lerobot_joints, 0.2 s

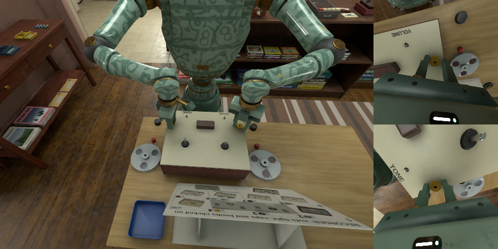R joints 76 30 -86 100 104 -106 21, 458 -115 116, 1 -1 -100, 99 -13 1, 33. L joints 72 37 -80 104 104 -108 -105, 457 159 118, 1 0 -100, 41 91 0, 33. Torso joints 329. Base. Camera 876 -4 671, -59 -7 -80, -8 100 -3
{"right_j1.pos": 76.4, "right_j2.pos": 30.2, "right_j3.pos": -85.8, "right_j4.pos": 100.3, "right_j5.pos": 104.0, "right_j6.pos": -105.7, "right_j7.pos": 21.0, "right_grip.pos": 30, "left_j1.pos": 72.1, "left_j2.pos": 37.5, "left_j3.pos": -80.0, "left_j4.pos": 103.9, "left_j5.pos": 103.5, "left_j6.pos": -107.8, "left_j7.pos": -104.9, "left_grip.pos": 30, "t1.pos": 329.4, "forward.pos": 0.0, "left.pos": 0.0, "turn_left.pos": 0.0}

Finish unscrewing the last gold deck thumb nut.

{"right_j1.pos": 78.3, "right_j2.pos": 30.4, "right_j3.pos": -88.2, "right_j4.pos": 100.2, "right_j5.pos": 104.2, "right_j6.pos": -102.9, "right_j7.pos": 47.6, "right_grip.pos": 30, "left_j1.pos": 72.5, "left_j2.pos": 37.5, "left_j3.pos": -80.6, "left_j4.pos": 103.8, "left_j5.pos": 103.5, "left_j6.pos": -107.1, "left_j7.pos": -98.8, "left_grip.pos": 18, "t1.pos": 329.4, "forward.pos": 0.1, "left.pos": 0.1, "turn_left.pos": 0.0}
